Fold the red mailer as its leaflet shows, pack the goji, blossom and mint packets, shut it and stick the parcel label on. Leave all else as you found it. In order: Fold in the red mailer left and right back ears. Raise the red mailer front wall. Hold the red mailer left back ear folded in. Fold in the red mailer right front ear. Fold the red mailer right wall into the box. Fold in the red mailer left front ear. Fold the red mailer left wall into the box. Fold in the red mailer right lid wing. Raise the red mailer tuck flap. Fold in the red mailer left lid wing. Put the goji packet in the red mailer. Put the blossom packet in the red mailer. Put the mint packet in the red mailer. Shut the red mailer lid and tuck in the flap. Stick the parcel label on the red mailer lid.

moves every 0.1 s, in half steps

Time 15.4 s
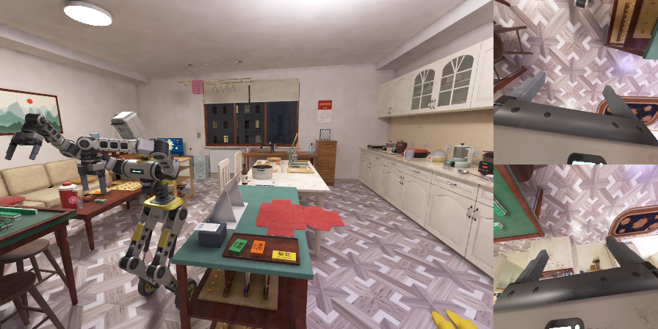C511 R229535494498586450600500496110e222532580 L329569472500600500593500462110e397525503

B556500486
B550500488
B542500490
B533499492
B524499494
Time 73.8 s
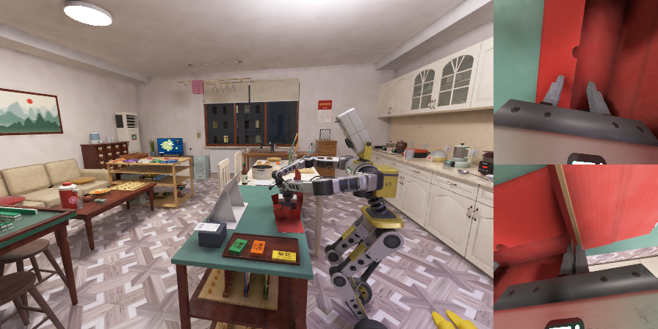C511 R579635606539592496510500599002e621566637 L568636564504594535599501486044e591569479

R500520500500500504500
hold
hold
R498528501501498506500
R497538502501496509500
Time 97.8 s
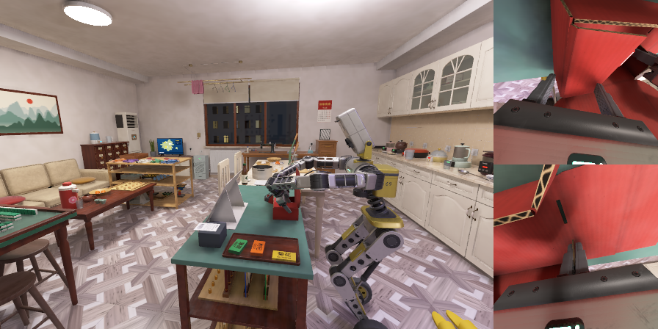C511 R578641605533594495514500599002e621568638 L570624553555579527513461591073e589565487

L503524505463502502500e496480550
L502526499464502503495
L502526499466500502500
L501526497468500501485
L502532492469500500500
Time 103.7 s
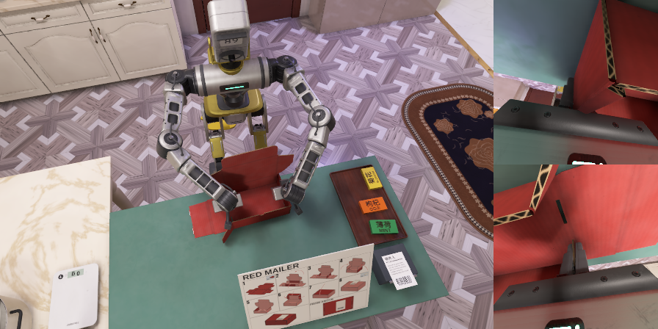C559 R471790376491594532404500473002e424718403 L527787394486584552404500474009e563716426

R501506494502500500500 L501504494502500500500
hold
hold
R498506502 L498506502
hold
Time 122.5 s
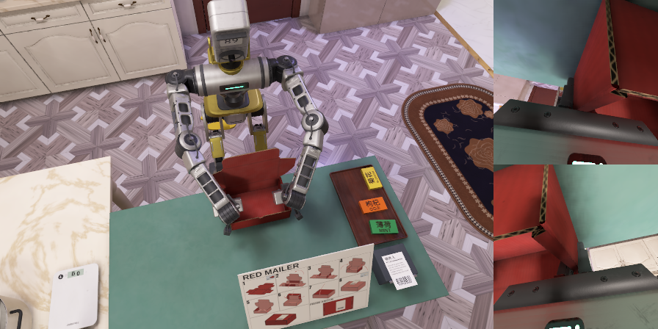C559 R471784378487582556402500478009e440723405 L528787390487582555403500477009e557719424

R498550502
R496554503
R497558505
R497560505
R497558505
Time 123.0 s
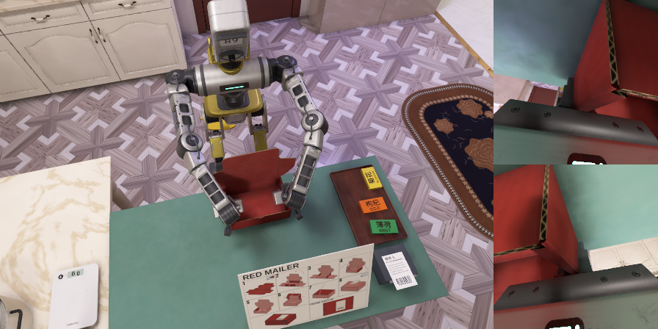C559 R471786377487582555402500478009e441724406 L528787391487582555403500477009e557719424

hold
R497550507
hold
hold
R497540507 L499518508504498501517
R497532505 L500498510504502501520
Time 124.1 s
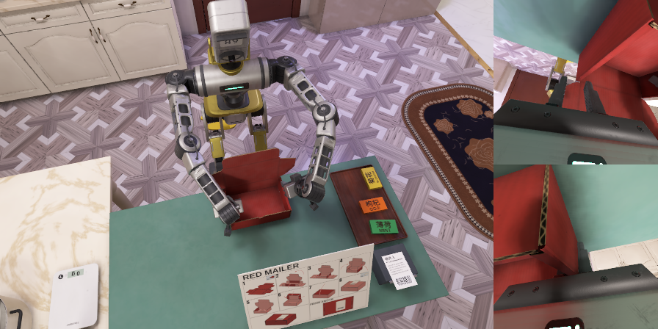C559 R471787377487583555402500478009e439724405 L532767392470576558409497458033e565712428

L549450519538426523500e582504548
L549458519540426522500e584504558
L551458516538426523500
L549458519536426525500
L547462527536430523503
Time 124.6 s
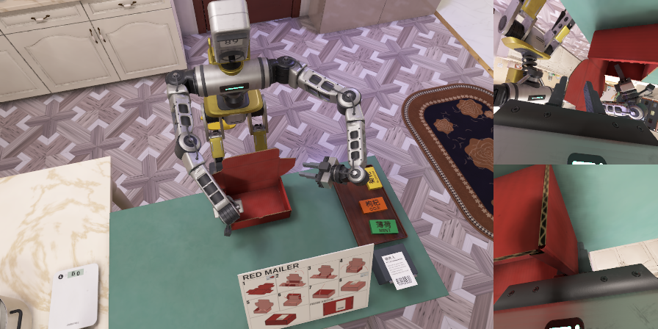C559 R471787377487583555402500478009e439724405 L546754398420546540458505410033e589713446

L523478555527448516500
L490496578518468509500
L447510563509486505500
L422518530502496502503
L445514498
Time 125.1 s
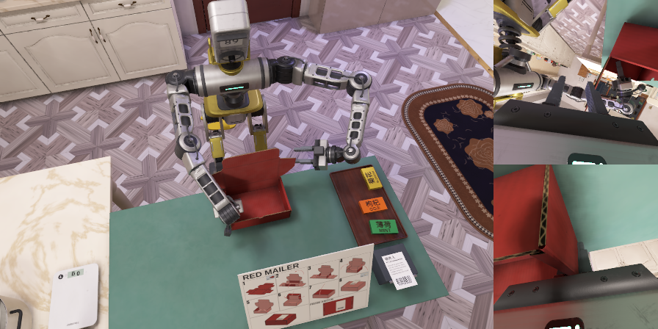C559 R471787377487583555402500478009e439724405 L539752413408534521484516403039e603713468

L489508479500502500513
L508504471
L508502471500500500518
L502502471496492499500
L491502467493484497500e500490502
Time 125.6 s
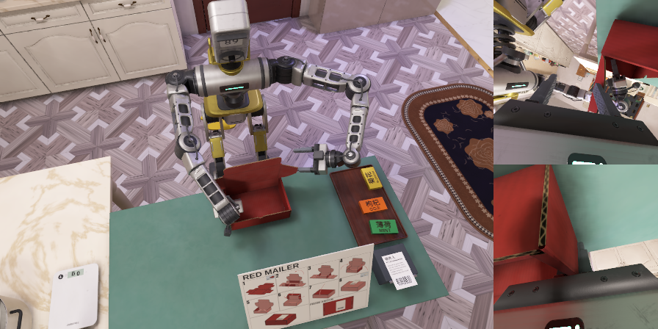C559 R471787377488583555402500478009e439724405 L538752407408534517487515402070e602714464

L478504459491478497500
L462506451490476498500
L442506454490474498500
L428506465490472498500
L424508481490470498500
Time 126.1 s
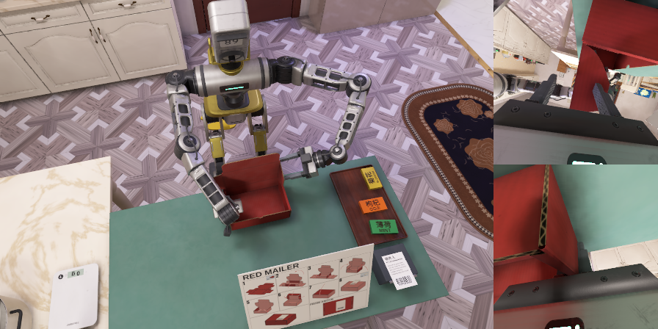C559 R471787377489583555402501479009e439724405 L524753397408537491511505401070e602713465

L428508493490472498460
L442508491494484499500
L461508484498494500460
L478506489500500500479
L490504502
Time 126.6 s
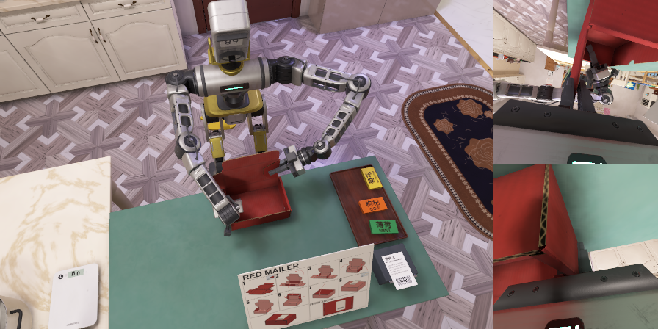C559 R471787377488583555402500478009e439724405 L513753396409537480522501402009e601713464

hold
L496506499502500500500
hold
L497506496502502500540
L504504485502502500540
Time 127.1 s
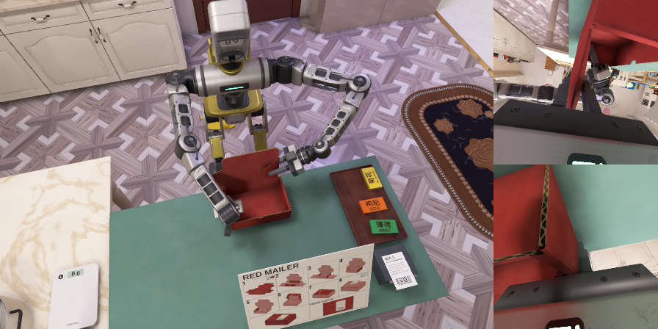C559 R471787377488583555402500478009e439724405 L513753396409537480522501402039e602713464

L516500475502500500536
L550486484
L583474497500502498500
L595484498497510496500
L586502491495522493496
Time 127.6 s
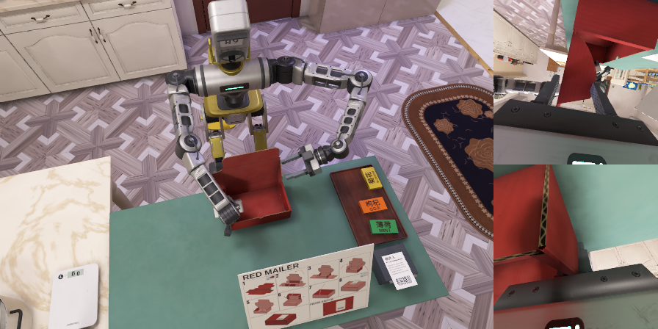C559 R471787377488583555402500478009e440724405 L528749394409538482519500402060e603712469

L556518481489542483500e475488443
L525528476484562474496
L504530473483570470500
L500532472483572470496
L499530470482572472500
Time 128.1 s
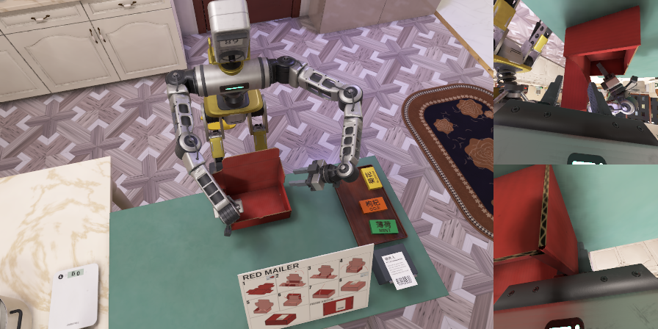C559 R471787377488583555402500478009e440724405 L536756389424560526459487410048e590710447

L501530467482572472497
L503532467481572470500
L503532465481572470496
L501532465481572470500
L495536468483570470495
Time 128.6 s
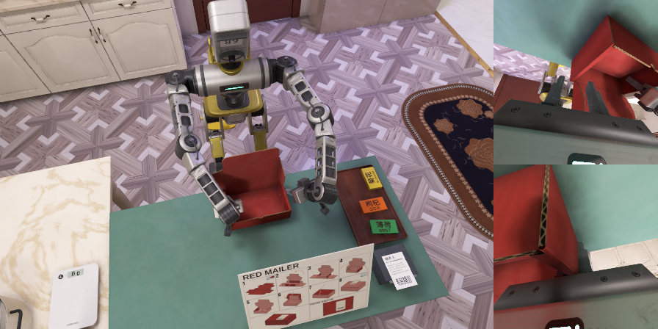C559 R471787377488583555402500478009e440724405 L537763381469581550410493456036e560711425

L474546488486554476500
L457556507492536485497
L469568509495518493500
L486578502500506498497
L498580498
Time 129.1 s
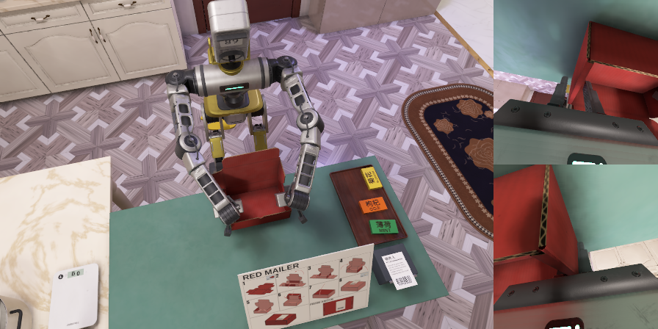C559 R471787377488583555402500478009e440724405 L530779382489586550402500478030e551715423

L499574496500500500478
L499552496
L502536498
L502538498
L502538500502500500495
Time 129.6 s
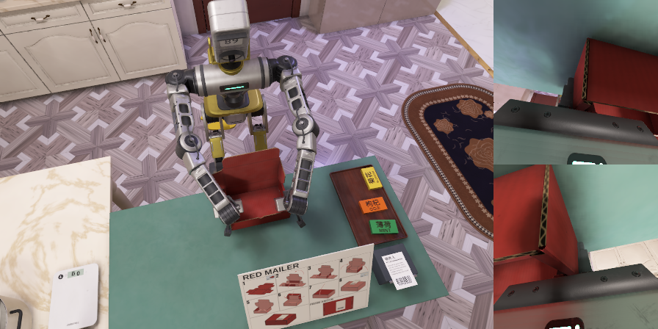C559 R471787377488583555402500478009e440724405 L530787381489586550402500479009e548722422

L500532500500500500495
L502532500500500500495
hold
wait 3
R497520509504500501517
R497502509504500501520
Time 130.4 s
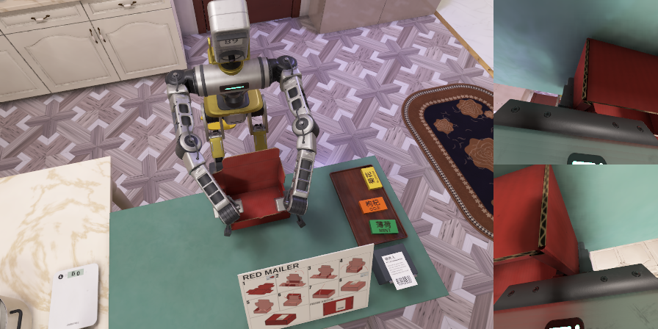C559 R471787378487583555402499478026e440724405 L530787381489586550402500479009e548722422

R498458500502500500500
R500410484497498492504
R490398475490484471500e436420490
R476412477485470452503e396424496
R464424477482462436500e372444508
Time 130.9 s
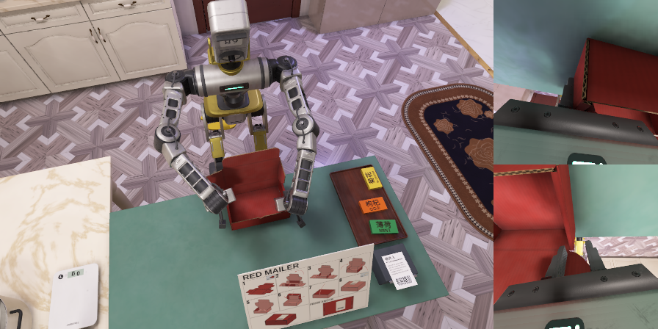C559 R467765375501589546410521463036e424709404 L530787381489586550402500479009e548722422

R460430480478454422503
R459432482473450417500
R461430484471450417500
R475428496467452420500
R492428511458454424504
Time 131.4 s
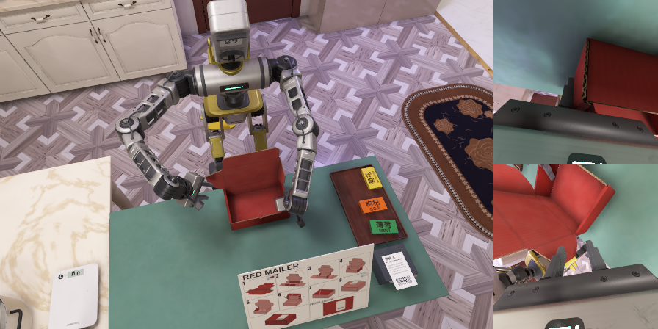C559 R458747372545582534461553424039e391707411 L530787381489586550402500479009e548722422

R510426529448460425500
R524424541442464428500
R530422548440466428500
R532422552442468428500e445530549
R541454540460478448500
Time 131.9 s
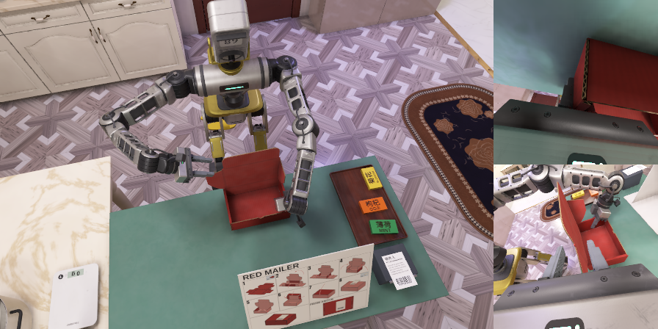C559 R464723386586548519519504402043e371715426 L530787381489586550402500479009e548722422

R556500522483490478497
R566530510
R566536508502500500460
R545526503502500500460
R520514499
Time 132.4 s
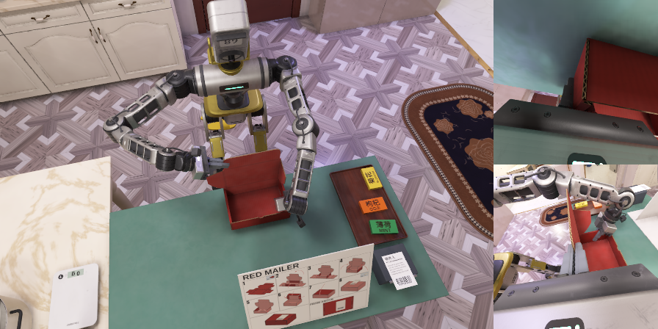C559 R477727389588544518521499402002e374718423 L530787381489586550402500479009e548722422

hold
R508514499504500501500
R508520497525500504500
R510526497554500512500
R512532498573498517500
R510538500578498518500e540508470
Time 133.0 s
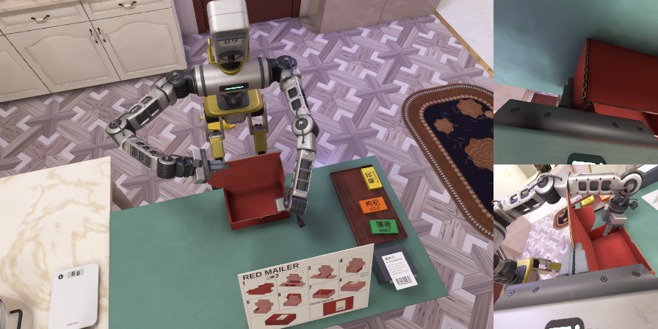C559 R477728389586542529520523405001e378718419 L530787381490586550402500479009e548722422

R510542500580500518500e537512474
R512544498578500520500e537516476
R512544496576500521500
R511544494574498521500
R513542494572498519500
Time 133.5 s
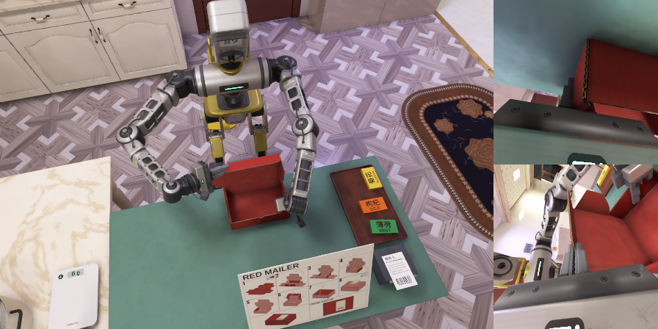C559 R477732388580520556512587451002e388722413 L530787381489586549402500479009e548722422

R511538494572498519500
R513534494572498519500
R513530492572498519500
R513528492572498519500e523526492
R513526492574496519500e518522497
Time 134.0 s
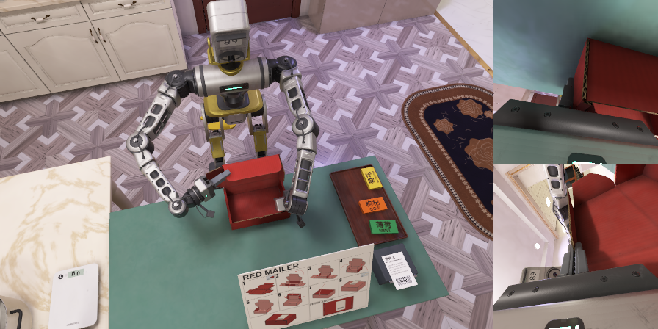C559 R477736386579495561499599511002e394729411 L530787381490586549402500479009e549722422

R513524490573496517500
R512522488573496515522
R511514490
R507504491498498500511
R498494484452500491500
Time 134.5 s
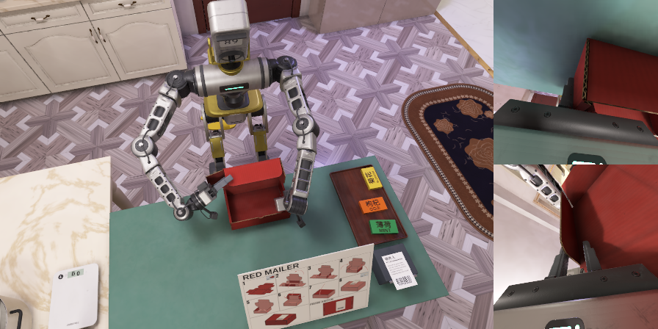C559 R479740384580475554488582555028e396734411 L530787381489586549402500479009e549722422

R488488476421498484503
R475486467425498483500
R464488465446500488503
R460490464460500492500
R460490462467500493500
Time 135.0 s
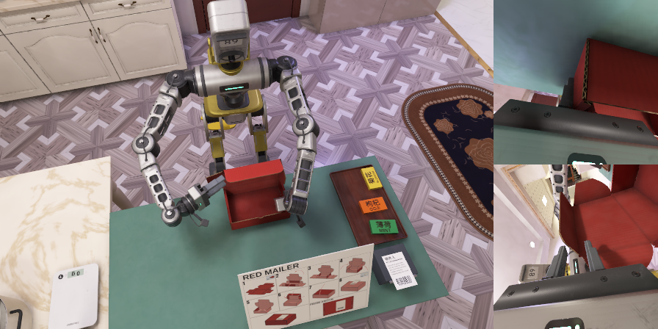C559 R472736377579500562499600501034e400727408 L530787381489586549402500479009e549722422

R473494472477500495500
R490500485490500498500
hold
hold
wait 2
R503506493
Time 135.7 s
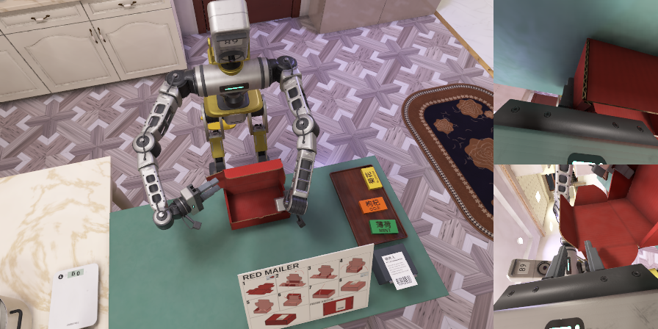C559 R468734374579505561502599489034e401725407 L530787381489586549402500479009e549722422

hold
hold
hold
R468512503499512522500e437476524
R433520514496526543500e378452551
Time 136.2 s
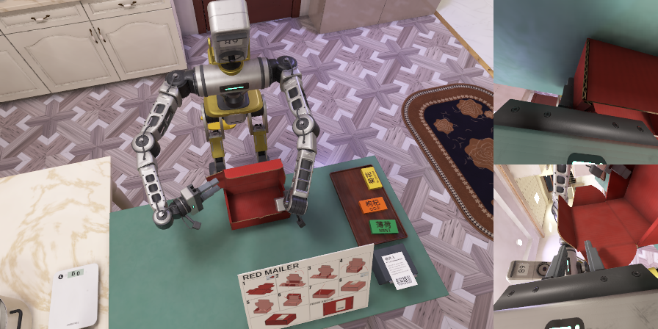C559 R466735374580510559495599489034e397724409 L530787381489586549402500479009e549722422

R414524521503532556500
R421530526524534565500
R436532530547534568500
R458534531568532562500
R478532528579530555500
